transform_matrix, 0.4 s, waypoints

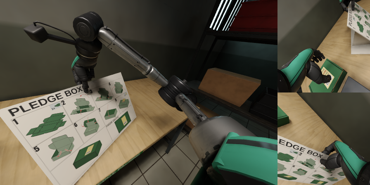R 545 -96 247, -18 -2 -98, 97 18 -18, 0, tips 14 39 124, 23 52 125, 6 54 125, -10 43 56, -22 42 51. L 490 282 245, 11 -6 -99, -86 50 -13, 62, tips 15 -8 124, 21 -85 126, 4 -86 125, -13 -86 122, -27 -86 110. Base. Head -37 20. Camera 178 -56 450, 65 -57 -51, -59 -80 14
right matrix: -0.185 0.967 -0.176 0.545 0.983 0.184 -0.022 -0.096 0.011 -0.177 -0.984 0.247; gripper: 0.000; thumb: 0.014 0.039 0.124; index: 0.023 0.052 0.125; middle: 0.006 0.054 0.125; ring: -0.010 0.043 0.056; little: -0.022 0.042 0.051
left matrix: -0.504 -0.856 0.114 0.490 -0.864 0.500 -0.062 0.282 -0.003 -0.130 -0.992 0.245; gripper: 0.062; thumb: 0.015 -0.008 0.124; index: 0.021 -0.085 0.126; middle: 0.004 -0.086 0.125; ring: -0.013 -0.086 0.122; little: -0.027 -0.086 0.110
base: 0.000 0.000 0.000
head: -0.649 0.352

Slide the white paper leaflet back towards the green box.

right matrix: -0.194 0.966 -0.172 0.544 0.981 0.194 -0.018 -0.061 0.016 -0.172 -0.985 0.247; thumb: 0.018 0.055 0.119; index: 0.021 0.046 0.122; middle: 0.006 0.044 0.120
left matrix: -0.504 -0.856 0.114 0.490 -0.864 0.500 -0.063 0.282 -0.003 -0.131 -0.991 0.246; gripper: 0.063; thumb: 0.016 -0.008 0.124; little: -0.028 -0.090 0.108
